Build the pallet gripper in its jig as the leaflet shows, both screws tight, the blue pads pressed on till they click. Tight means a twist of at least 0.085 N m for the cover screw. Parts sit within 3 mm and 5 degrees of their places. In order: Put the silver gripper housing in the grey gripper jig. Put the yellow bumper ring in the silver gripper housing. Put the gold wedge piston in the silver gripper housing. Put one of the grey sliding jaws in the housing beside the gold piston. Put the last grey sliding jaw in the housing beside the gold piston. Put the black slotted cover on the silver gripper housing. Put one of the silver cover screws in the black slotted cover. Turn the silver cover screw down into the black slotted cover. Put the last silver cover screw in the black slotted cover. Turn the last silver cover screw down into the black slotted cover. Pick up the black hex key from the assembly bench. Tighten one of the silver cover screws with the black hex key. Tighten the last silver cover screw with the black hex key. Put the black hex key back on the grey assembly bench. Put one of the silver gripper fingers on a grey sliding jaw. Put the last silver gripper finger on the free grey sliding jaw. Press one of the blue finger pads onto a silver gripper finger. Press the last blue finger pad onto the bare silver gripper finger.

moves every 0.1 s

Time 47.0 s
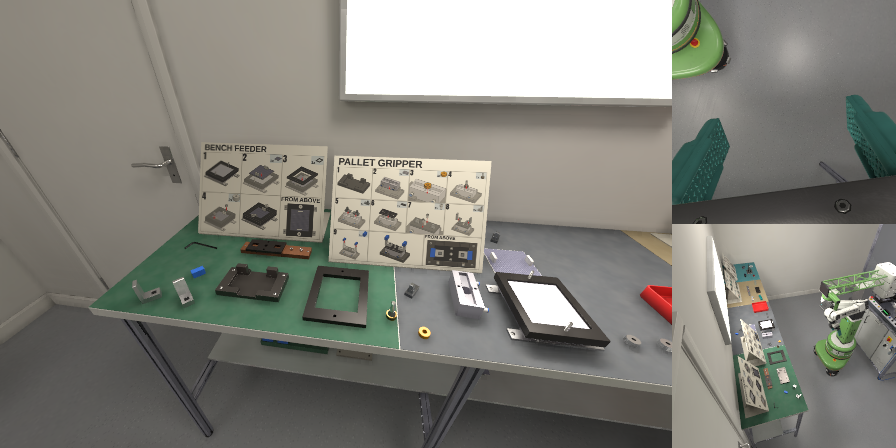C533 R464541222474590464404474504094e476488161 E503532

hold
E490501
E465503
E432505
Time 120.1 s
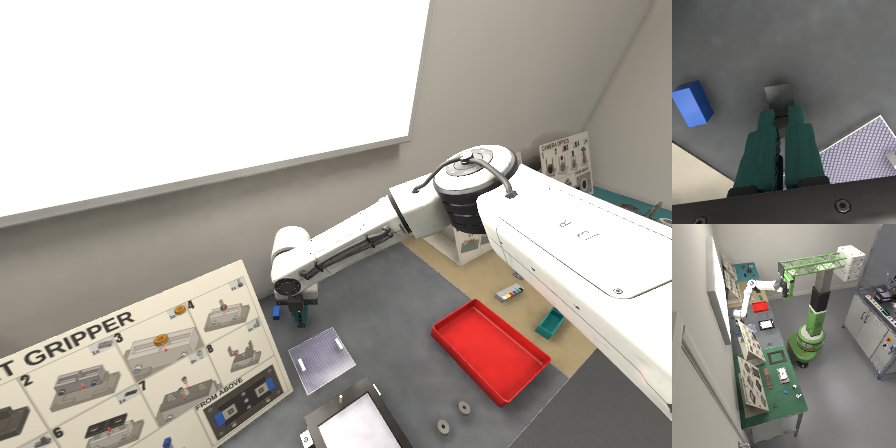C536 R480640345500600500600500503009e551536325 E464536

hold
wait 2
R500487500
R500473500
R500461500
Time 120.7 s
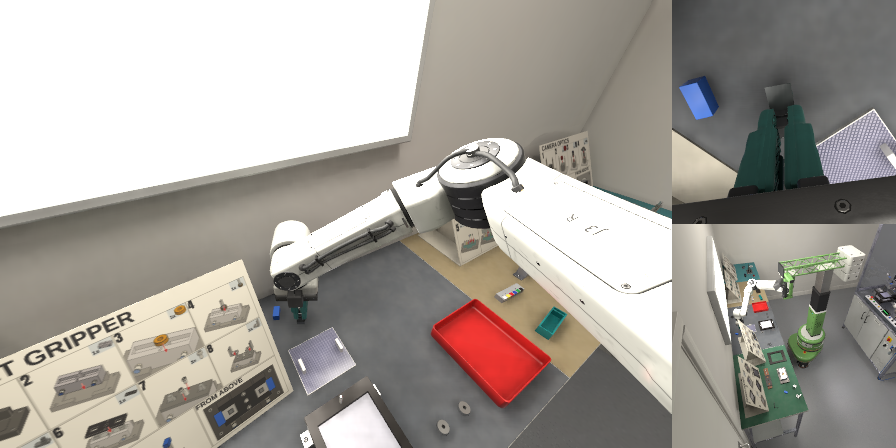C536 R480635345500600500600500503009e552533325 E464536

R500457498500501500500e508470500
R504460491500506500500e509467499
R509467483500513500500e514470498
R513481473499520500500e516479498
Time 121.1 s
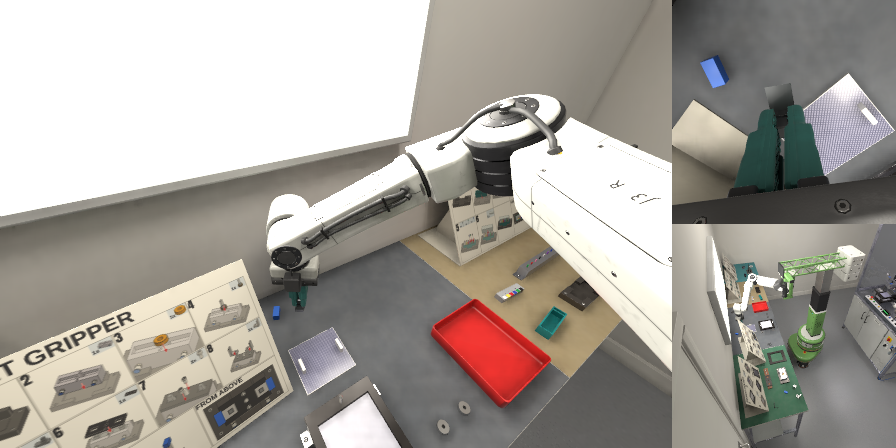C536 R481618341500600501600500493009e557520325 E464536

R516492467499525500500e516485498
R516499468499525499500
R513499474500521500500
R509499481500515500500
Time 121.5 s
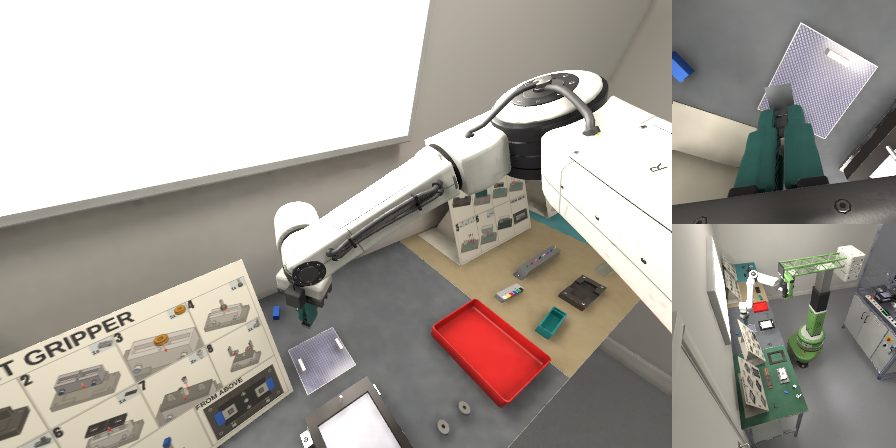C536 R488616329500600500592500460009e563516324 E464536

R506499487500510500500
R503500493
hold
R501499500499500500500
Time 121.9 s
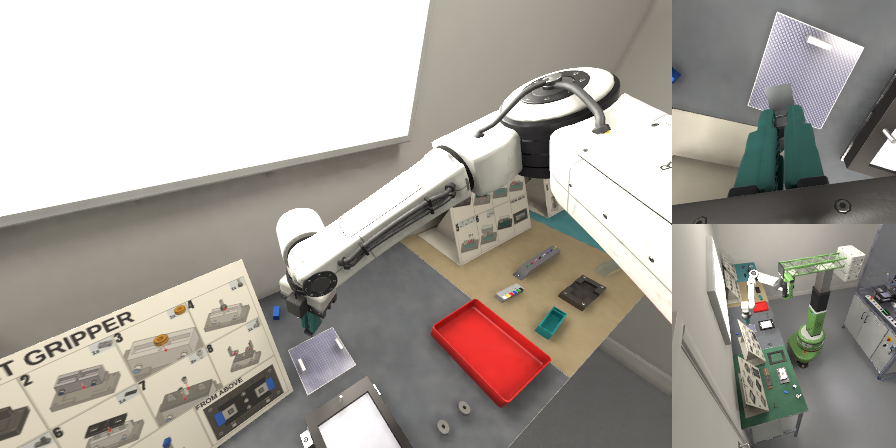C536 R489616325500600500588500452009e564515324 E464536

R500499500
hold
hold
B500503500
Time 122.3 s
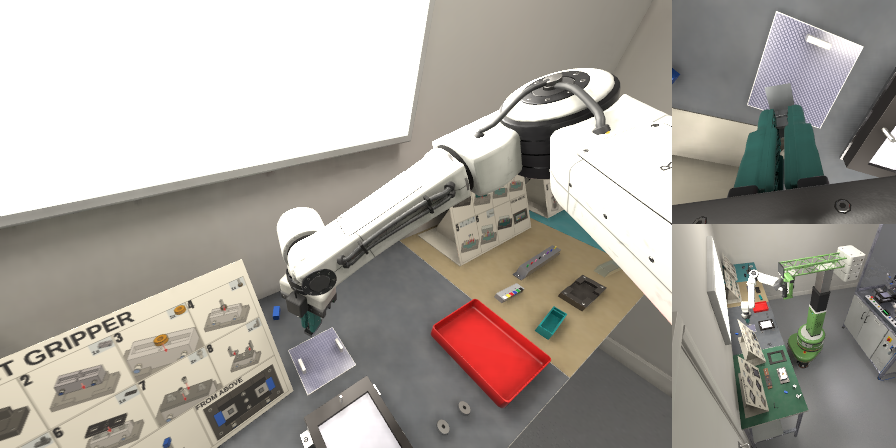C536 R489616325500600499588500452009e565516324 E464536

B499508500
B497512500
B496516500
B496520500
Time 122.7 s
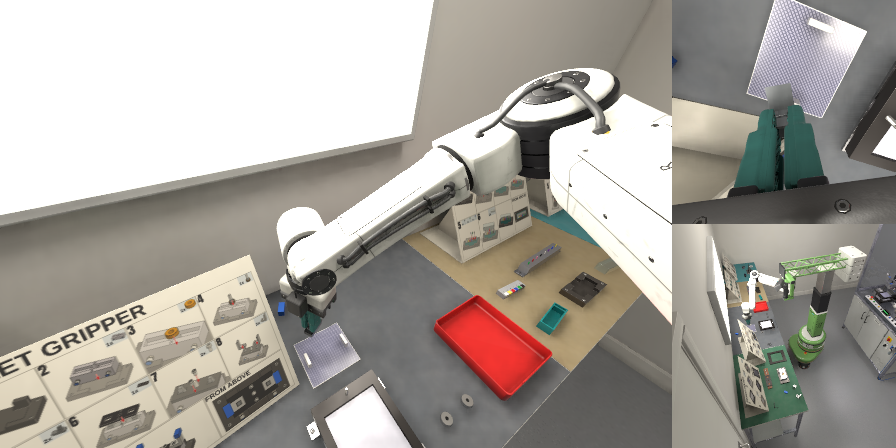C536 R489616325500600499588500452009e564516324 E464536

B496524500
B495528500
B494532499
B493535499
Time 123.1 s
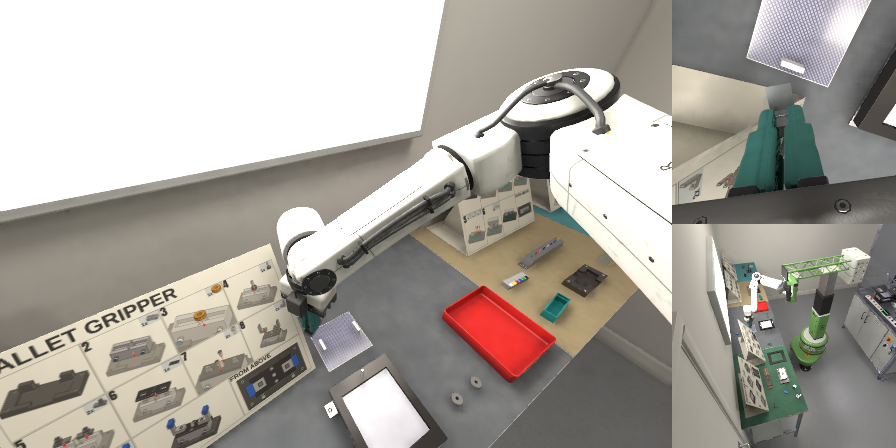C536 R489616325500600499588500452009e565516324 E464536

B492538500
B492541500
B491544500
B491547500
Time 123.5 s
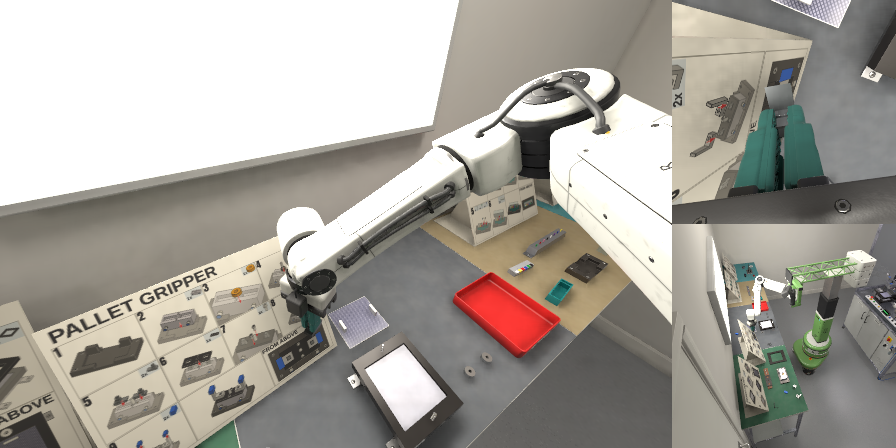C536 R489616325500600499588500452009e565515324 E464536

B490550500
B490552500
B490553499
B489555499
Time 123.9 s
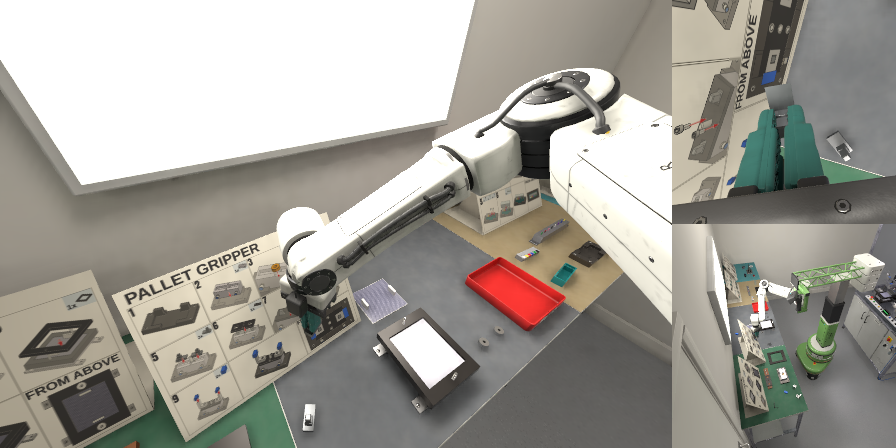C536 R489616325500600500588500452009e565515324 E464536

B489557500
B489558500
B488558500
B488558500
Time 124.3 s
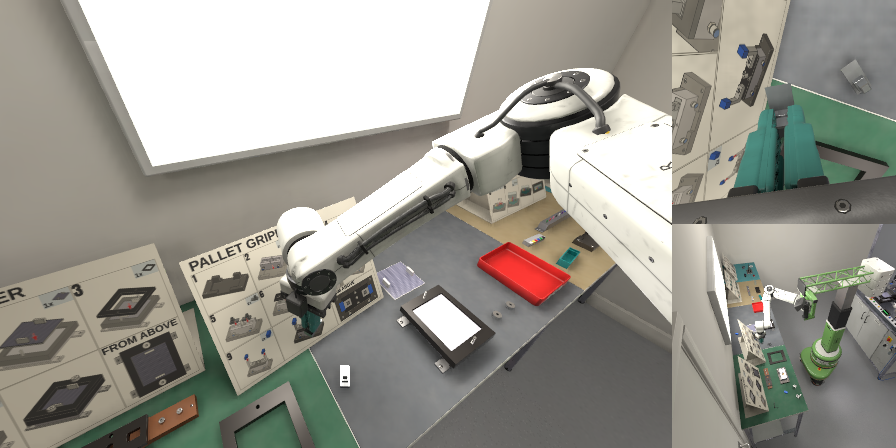C536 R489616325500600499588500452009e565515324 E464536

B489559500
B489559500
B488558499
B488557499
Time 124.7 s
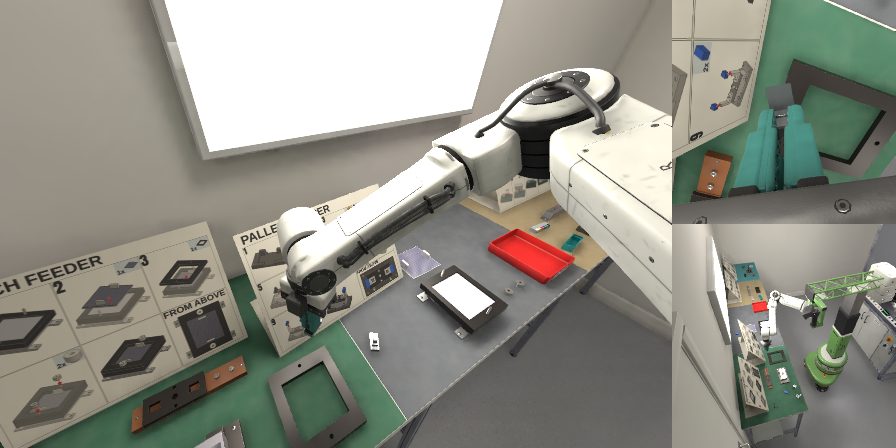C536 R489616325500600500588500452009e565516324 E464536

B489557500
B489556500
B490553500
B490551500
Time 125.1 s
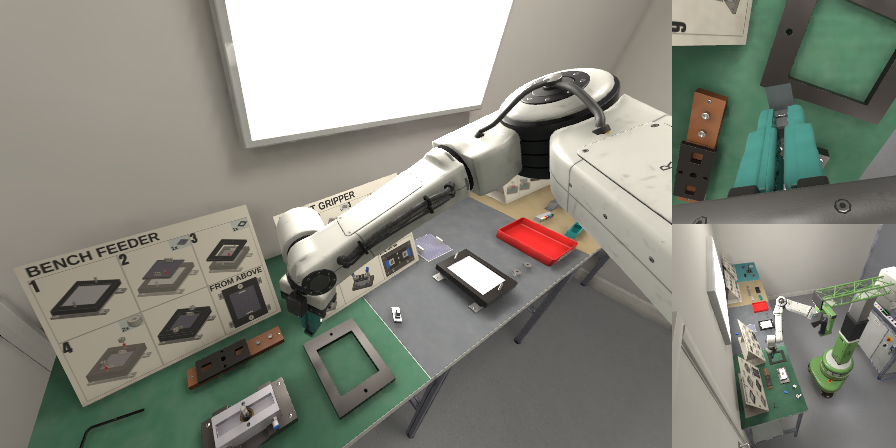C536 R489616325500600500588500452009e564516324 E464536

B490550499
B491548500
B491544500
B492541499
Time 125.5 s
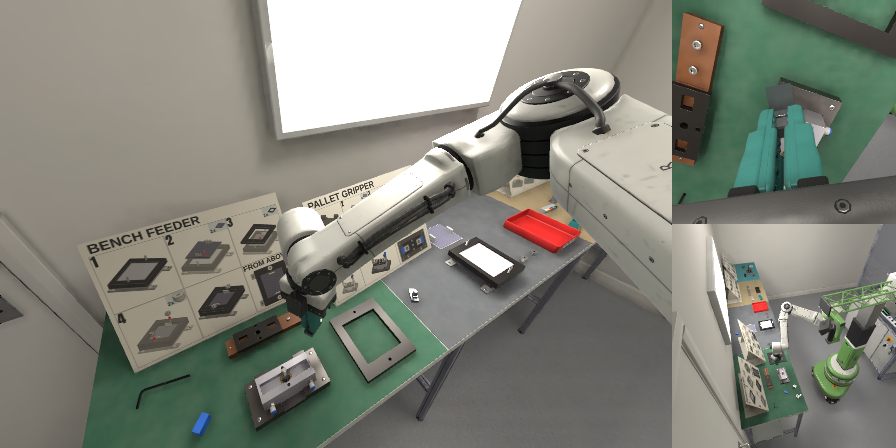C536 R489616325500600500588500452009e565515324 E464536

B492539500
R500500500 B493536500
B494532500
B494528500
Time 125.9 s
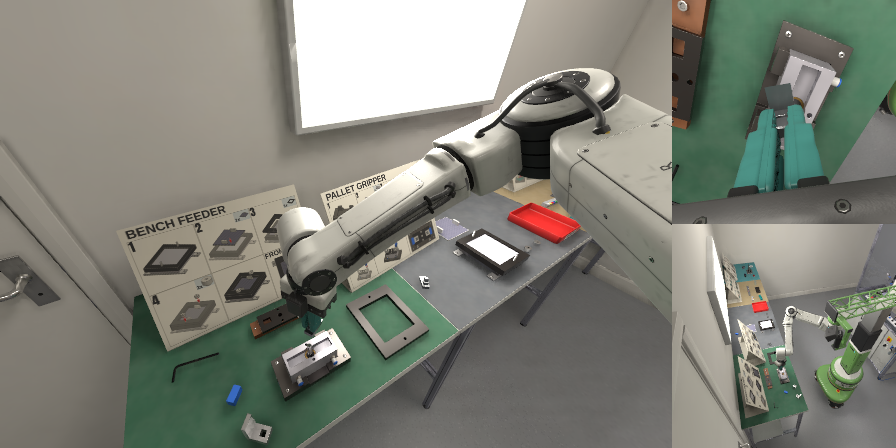C536 R490616325500600500588500452009e565515324 E464536

B495524500
B496521500
B497517500
B498512500
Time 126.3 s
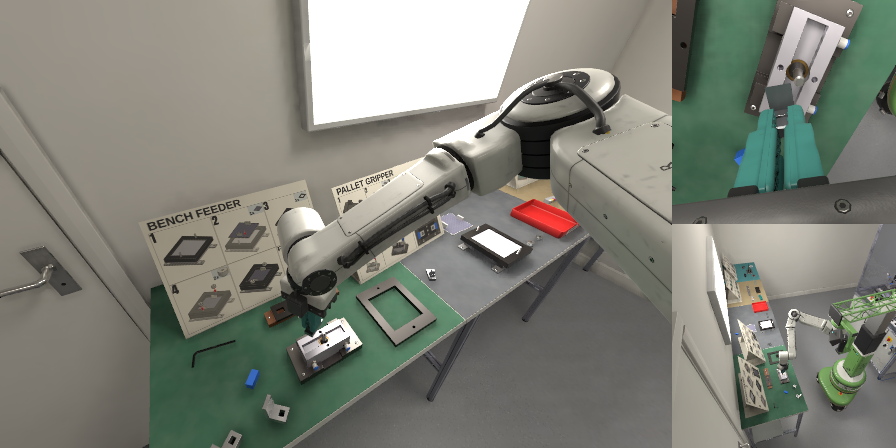C536 R490616325500600500588500452009e565516324 E464536

B498508500
B499504500
hold
hold
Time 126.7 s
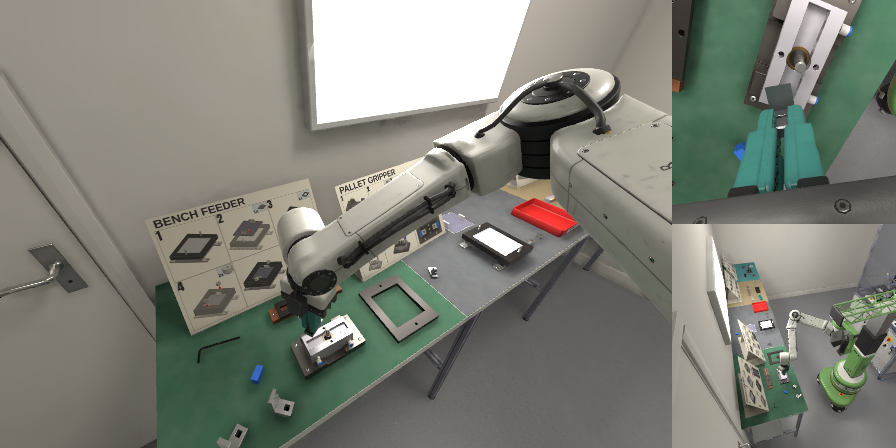C536 R489616325500600500588500452009e565516324 E464536

hold
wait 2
E503503
E518519
E540543
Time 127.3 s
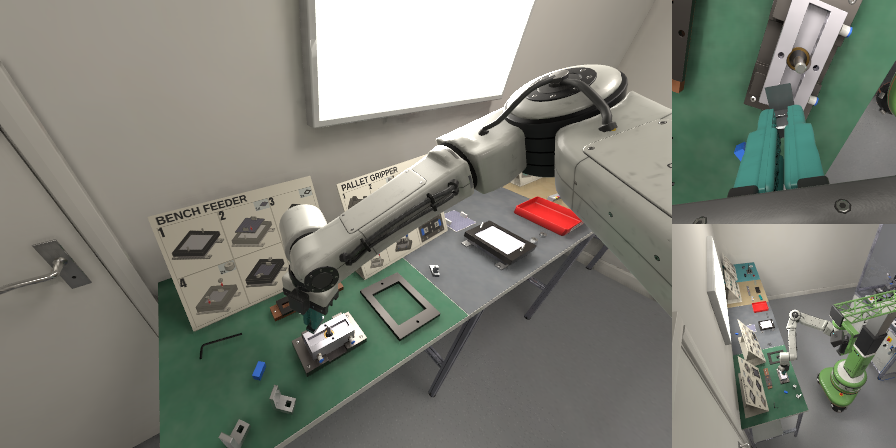C537 R492616326500600499587500450009e567515323 E466537

E555559
E550554
hold
hold
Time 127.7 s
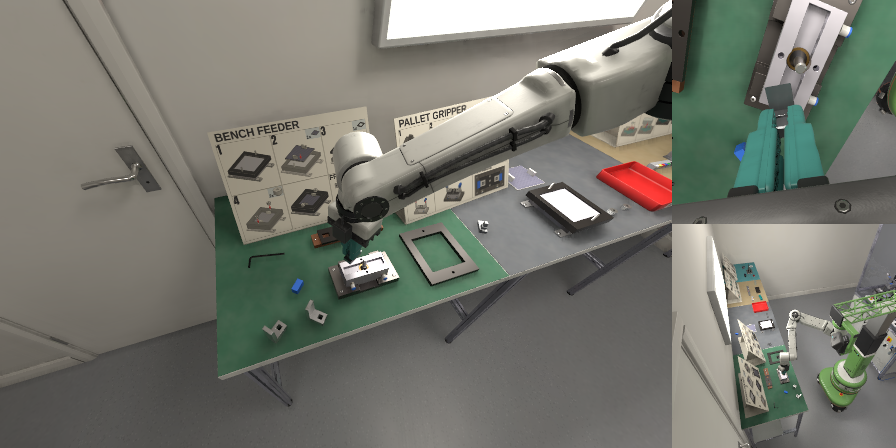C550 R512611329500600500575500434009e585510311 E477549

hold
hold
hold
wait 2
R498500500500508500500
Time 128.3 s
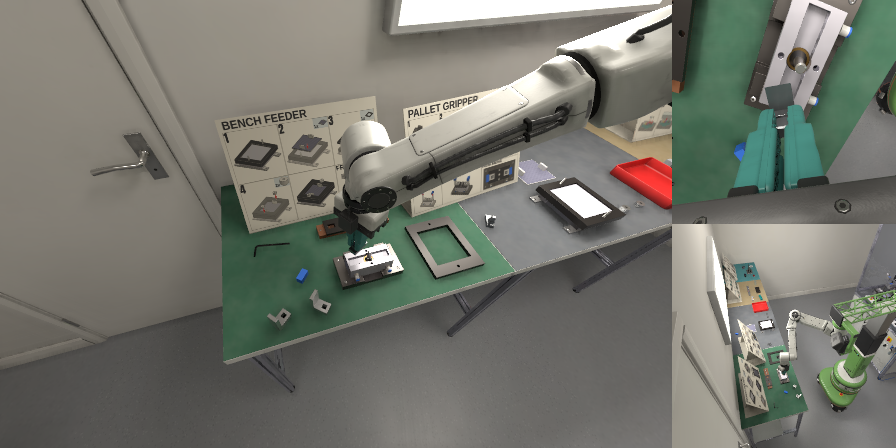C551 R514611329500600500574500432009e587510310 E478550

R496500500500516500500
R494500500500523500500
R494500500500526500500e494501502
R495501500500525500500
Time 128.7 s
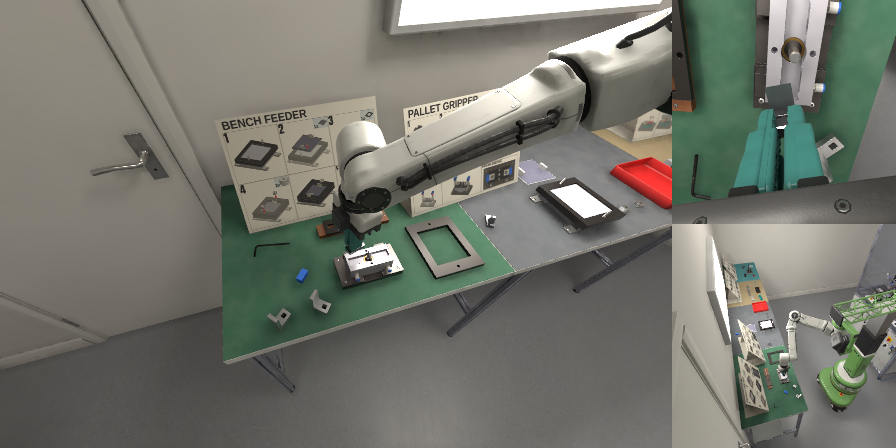C551 R512611330500600500550500413009e585511311 E478550

R496502500500520500500
R497506500500513500500
R498509499500506499500
R499506499500502500500
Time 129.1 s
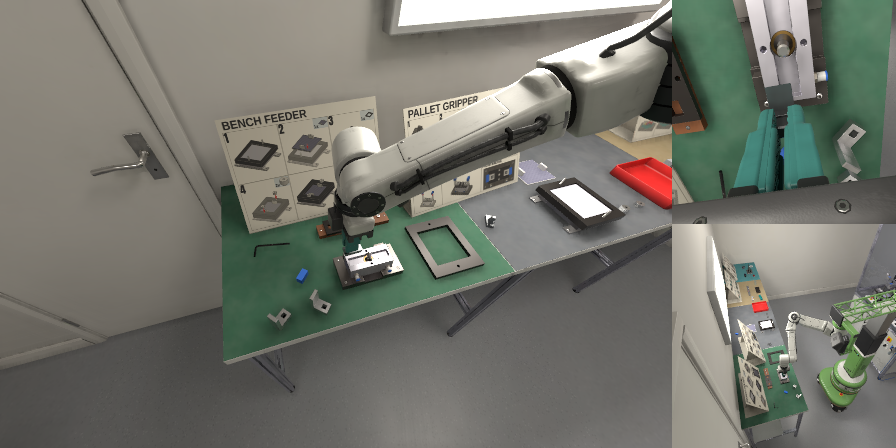C551 R510614329500600499531499405009e584514311 E478550

R500501500501501500500
hold
hold
R505503498
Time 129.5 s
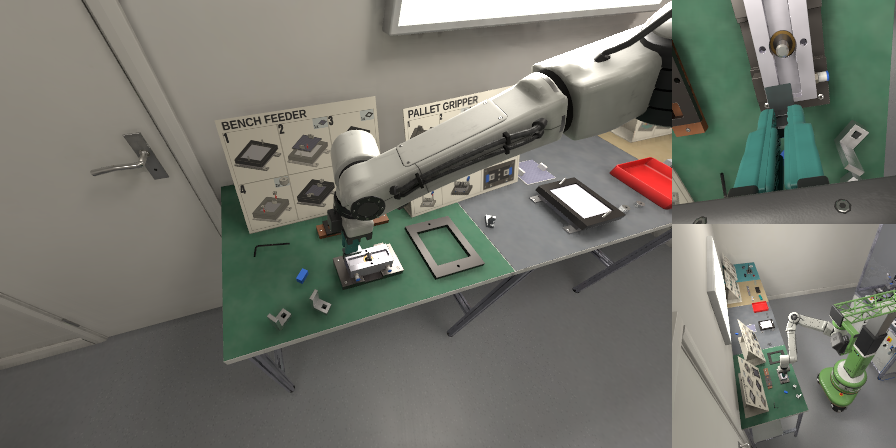C551 R510614329500600500530500405009e584514311 E478550

R510506496
R508511496500501500500
R503514498
R500514499
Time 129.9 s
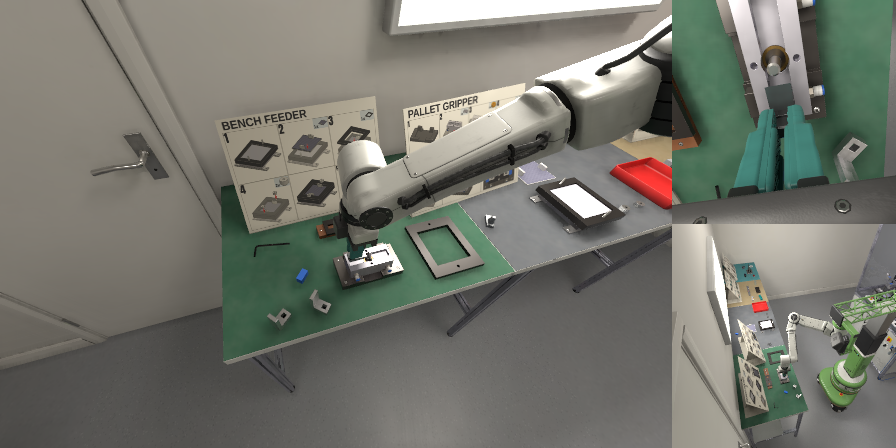C551 R513619328500600500529500404009e586517311 E478550

R500510500e498504501
R500508500
R500505500
R500504500
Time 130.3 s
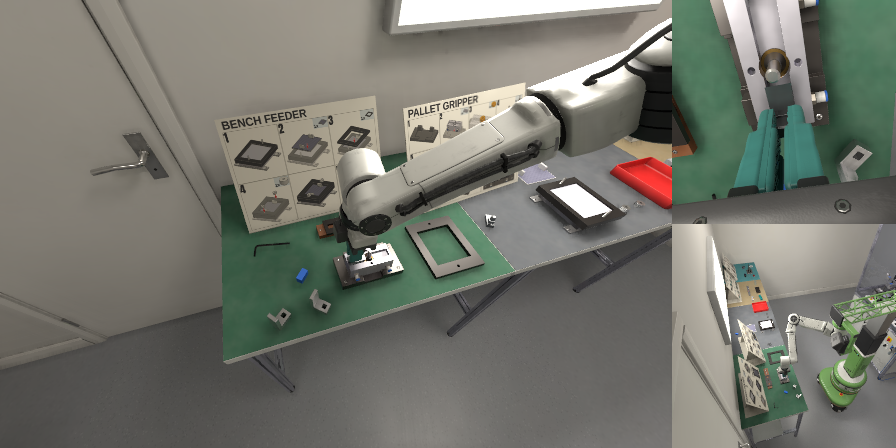C551 R513621328500600500529500404009e585518312 E478550

hold
hold
R500503501500500500500
R499502501
hold
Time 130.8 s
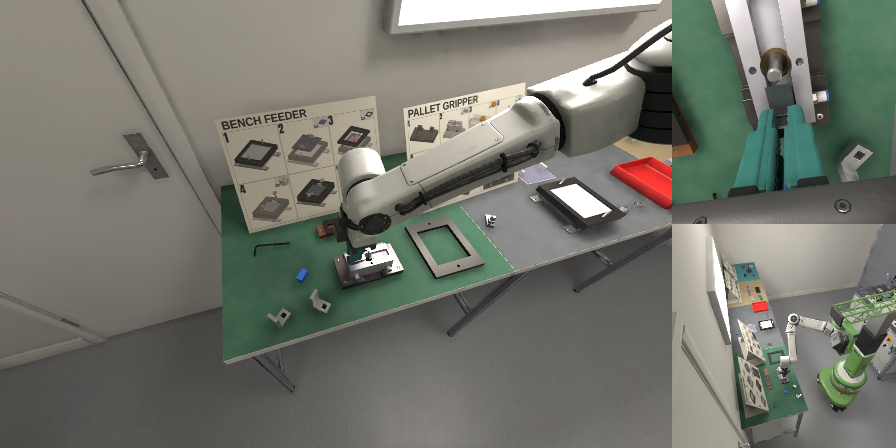C551 R513621329500600500529500404009e585518311 E478550

R499502499
hold
R499502498
R500502498
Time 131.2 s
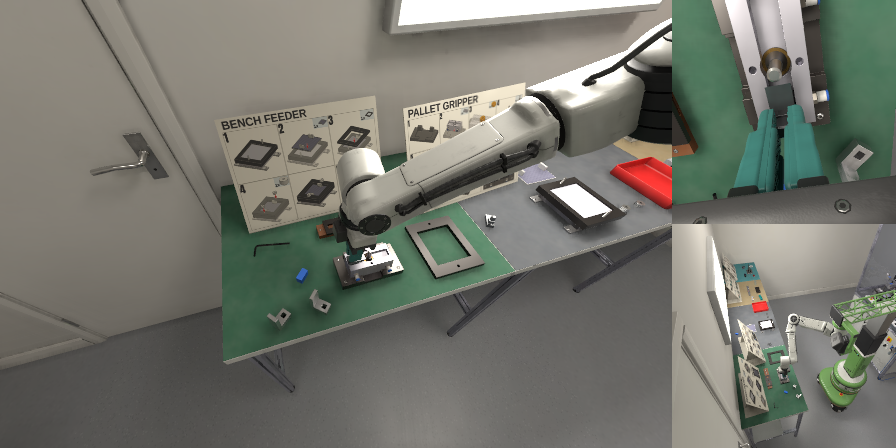C551 R513621329500600501529500404009e585518312 E478550

R501502498
hold
R502502498
R502502499
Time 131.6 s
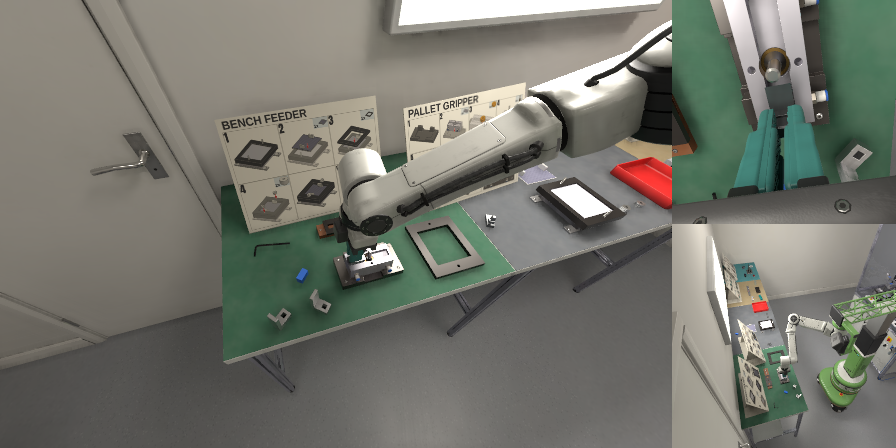C551 R513621328499600500529501404009e585518311 E478550

R502502500
R501502501
hold
R500502501
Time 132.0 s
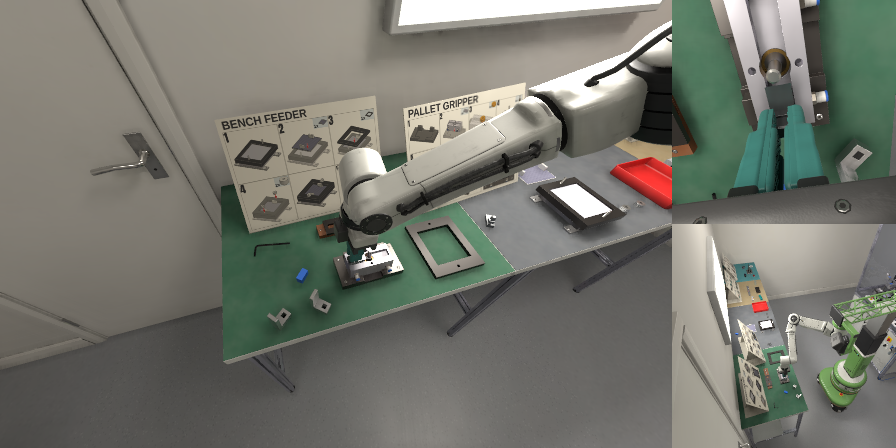C551 R513621329499600500529500404009e585518311 E478550

R499502501
R499503500
R500504499
hold
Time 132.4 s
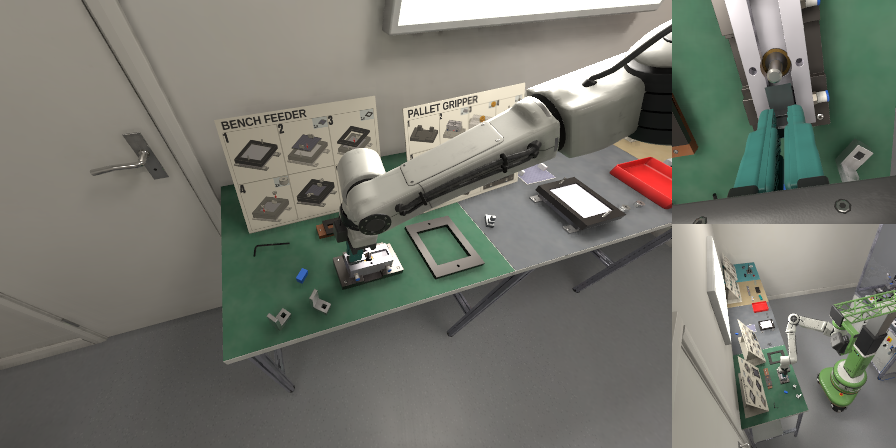C551 R513621329500600500529500404009e585519311 E478550

hold
R500503500
R499502501
R499502500
R498502499
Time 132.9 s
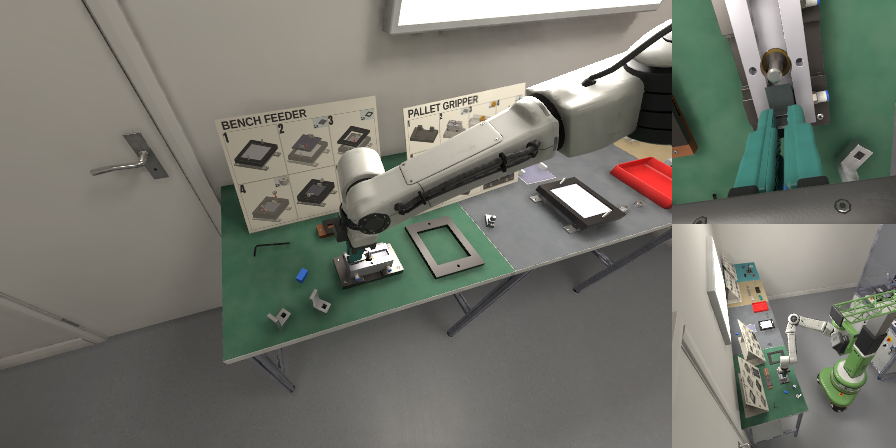C551 R513621329500600500529500404009e585518312 E478550

hold
R499502497
R501502497
R502502497
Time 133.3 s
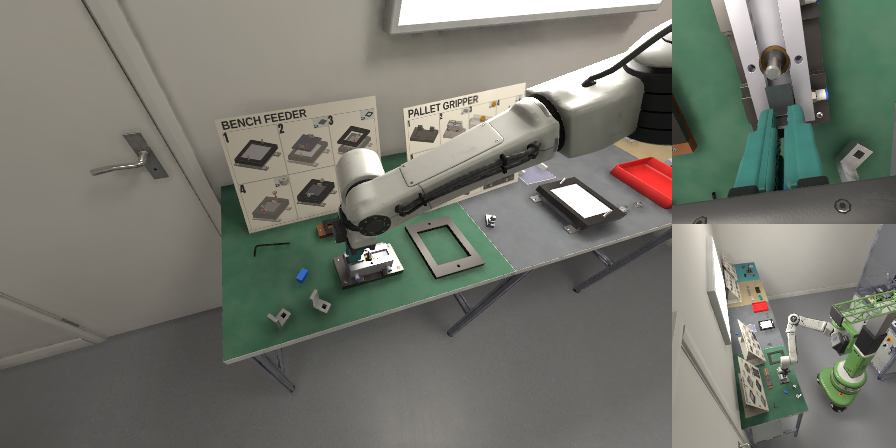C551 R513621328500600501529501404009e585519311 E478550

R503502498
R503502499
R503502501
hold
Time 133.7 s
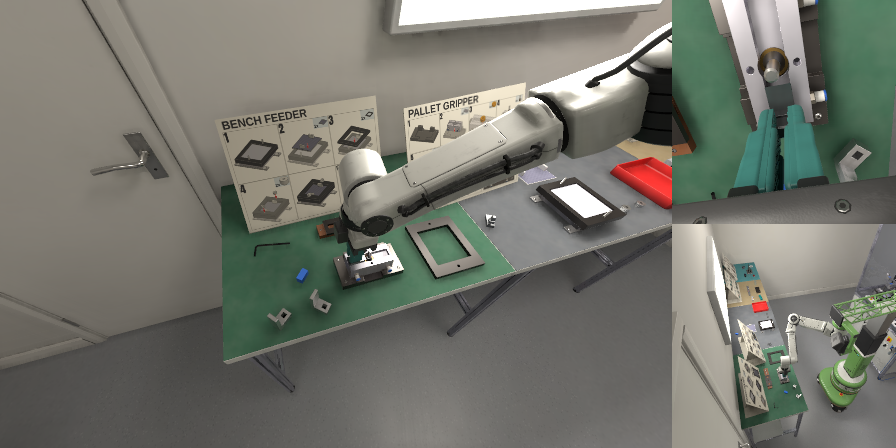C551 R513621328499600500529500404009e586519311 E478550

R501502502
R500502502
R499502502
hold
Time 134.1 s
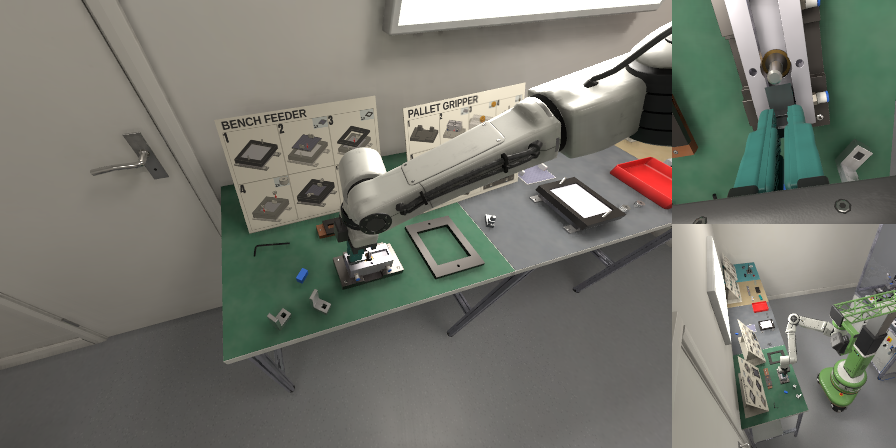C551 R513621329500600500529500404009e585519311 E478550

R499503500
R500504499
hold
hold
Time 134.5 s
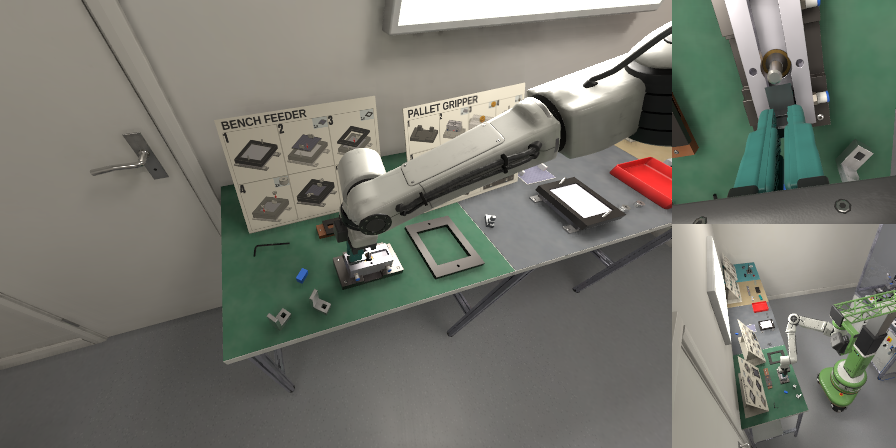C551 R513621329500600500529500404009e585519311 E478550

R500501499
R500498499
R502497499
R503497500
R503498501
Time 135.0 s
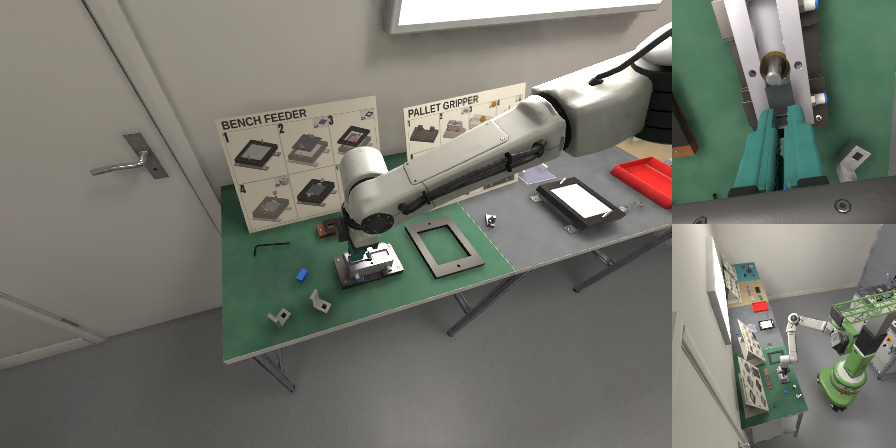C551 R514621329500600500529500404009e586518311 E478550

hold
hold
hold
R500502500
R500504499
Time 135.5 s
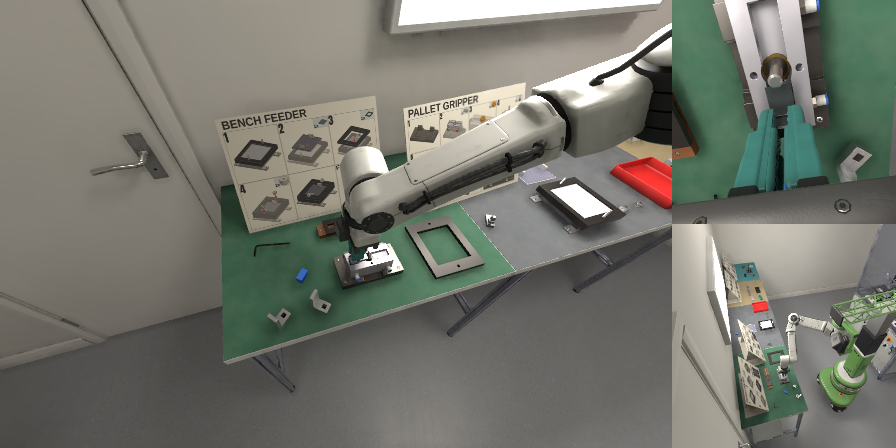C551 R514621329500600500529500404009e586518311 E478550

R500504499
R500503500e496498501
Re496497501
hold
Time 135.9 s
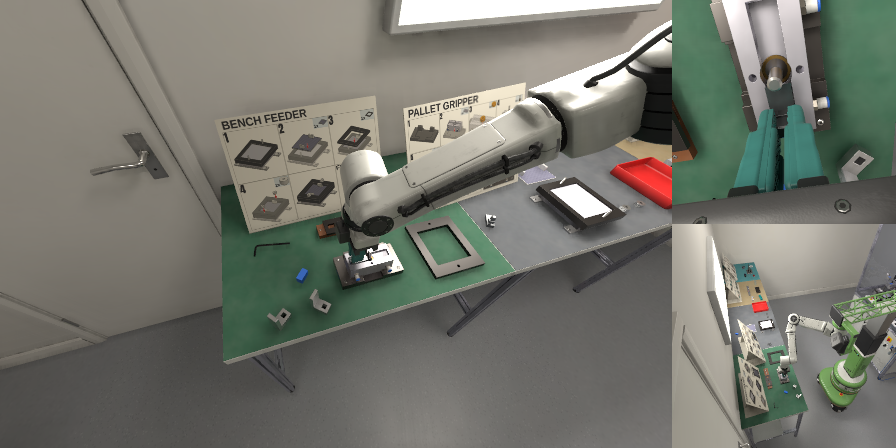C551 R514622329500600500529500404009e585518311 E478550

hold
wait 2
R500502499
R500505500
R500504500
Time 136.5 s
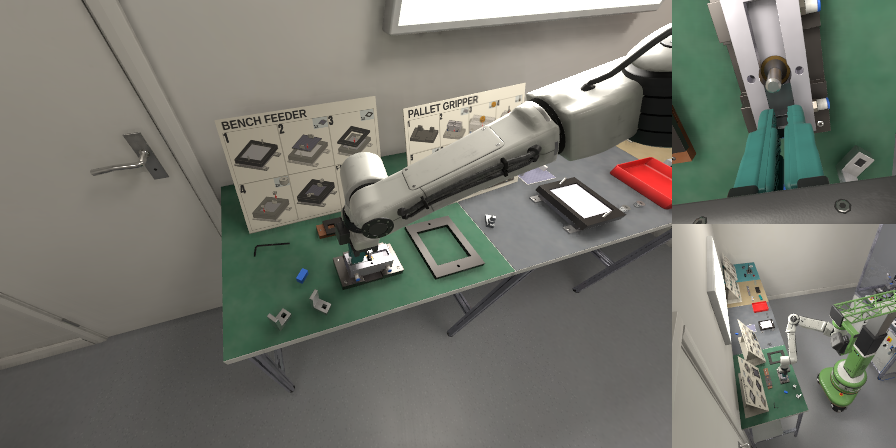C551 R514624329500600500529500404009e585519311 E478550

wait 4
R500501500
hold
hold
R500501499500500500514
R500501499500500500510
hold
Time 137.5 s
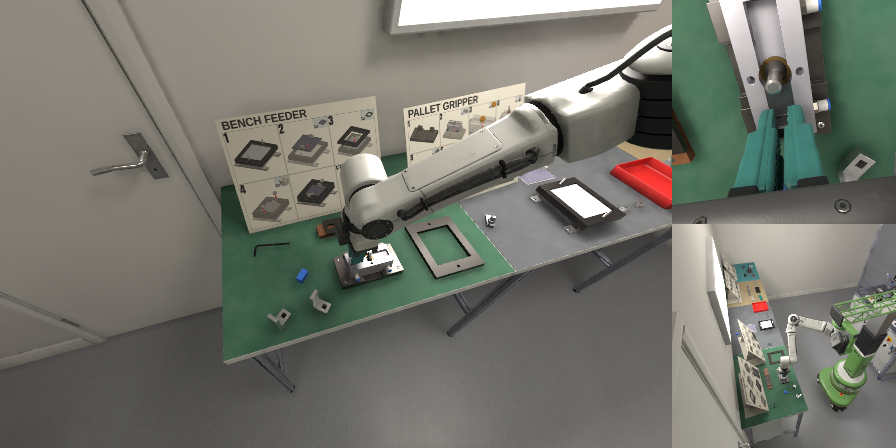C551 R514624329500600500529500404010e585520311 E478550

hold
hold
hold
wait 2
R503487502500502500500
